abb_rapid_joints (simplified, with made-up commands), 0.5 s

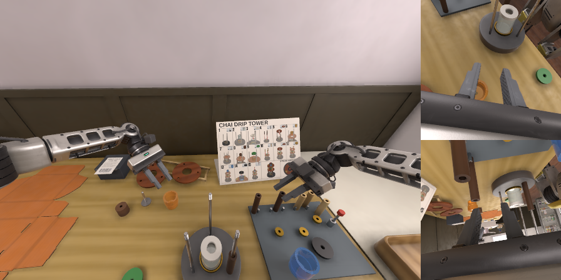R joints 88 42 -111 72 -31 73 -104, 461 -147 159, -32 70 -64, -91 -42 0, 33. L joints 77 60 -92 79 -44 85 -104, 414 248 168, -32 -69 -64, -90 43 -1, 33. Torso joints 458. Base. Camera 127 19 552, 82 18 -54, 21 -98 0
T_ROB_R: MoveAbsJ [88.3,41.7,-111.2,72.1,-30.9,72.8,-104.1], v10, fine, tool0;
T_ROB_R: g_MoveTo 32.5;
T_ROB_L: MoveAbsJ [76.8,59.8,-91.6,79.4,-44.2,84.7,-104.3], v10, fine, tool0;
T_ROB_L: g_MoveTo 33.1;
Set_torso [458.2];
Set_base [0.0,0.0,0.0];

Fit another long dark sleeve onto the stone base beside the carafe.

T_ROB_R: MoveAbsJ [84.9,36.6,-109.7,57.5,-30.1,79.8,-109.3], v150, fine, tool0;
